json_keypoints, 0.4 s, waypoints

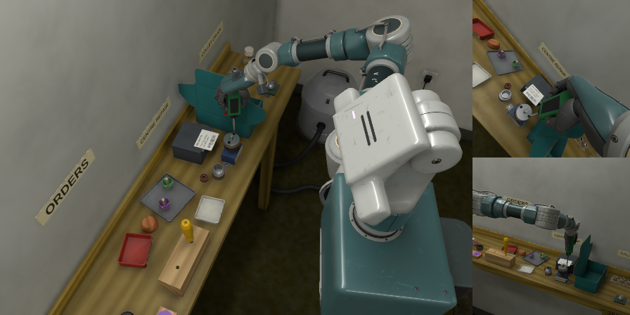R 344 -570 248, 2 -2 -100, 100 5 2, 35, tips 5 20 123, 22 68 125, 5 72 125, -12 76 122, -28 68 109. Base. Camera 221 311 1185, 8 -59 -81, -99 -12 0
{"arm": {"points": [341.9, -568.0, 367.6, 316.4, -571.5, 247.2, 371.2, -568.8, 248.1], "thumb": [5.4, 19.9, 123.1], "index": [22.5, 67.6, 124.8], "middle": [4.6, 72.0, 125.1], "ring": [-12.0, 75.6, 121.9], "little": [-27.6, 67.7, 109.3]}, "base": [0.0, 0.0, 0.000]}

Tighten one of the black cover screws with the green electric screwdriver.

{"arm": {"points": [341.7, -569.3, 368.6, 322.8, -572.4, 248.4, 362.7, -571.1, 248.8], "thumb": [25.9, 65.8, 104.2], "index": [20.2, 48.7, 118.6], "middle": [4.3, 57.4, 120.2], "ring": [-11.7, 65.8, 119.9], "little": [-27.5, 67.3, 109.3]}}
